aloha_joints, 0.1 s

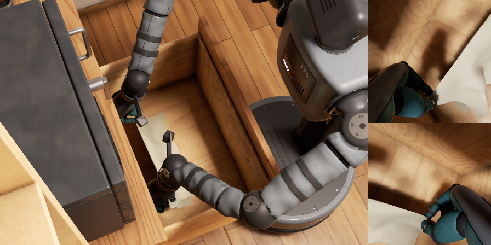R joints 70 39 -113 79 63 -47 71, 441 -194 514, -39 9 -92, 90 -20 -40, 0, tips 16 40 123, 16 54 124, 7 45 63, -10 43 56, -22 42 51. L joints 67 15 -108 71 56 -60 57, 440 57 514, -35 24 -91, -90 19 40, 0, tips 14 -41 125, 16 -55 127, 6 -45 63, -10 -43 56, -22 -42 51. Torso joints 535. Camera 580 446 2126, -15 -33 -93, -93 38 1
[1.166, 0.254, -1.892, 1.242, 0.971, -1.043, 0.998, 0.00, 0.014, -0.041, 0.125, 0.016, -0.055, 0.127, 0.006, -0.045, 0.063, -0.010, -0.043, 0.056, -0.022, -0.042, 0.051, 1.229, 0.673, -1.980, 1.381, 1.094, -0.816, 1.236, 0.00, 0.016, 0.040, 0.123, 0.016, 0.054, 0.124, 0.007, 0.045, 0.063, -0.010, 0.043, 0.056, -0.022, 0.042, 0.051, 0.535]

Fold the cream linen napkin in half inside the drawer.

[1.131, 0.199, -1.927, 1.099, 0.929, -0.937, 0.999, 0.00, 0.017, -0.057, 0.119, 0.020, -0.034, 0.119, 0.006, -0.045, 0.063, -0.010, -0.043, 0.056, -0.021, -0.041, 0.051, 1.192, 0.600, -2.008, 1.249, 1.050, -0.730, 1.261, 0.00, 0.017, 0.050, 0.120, 0.018, 0.045, 0.120, 0.007, 0.045, 0.063, -0.011, 0.043, 0.057, -0.022, 0.042, 0.051, 0.535]
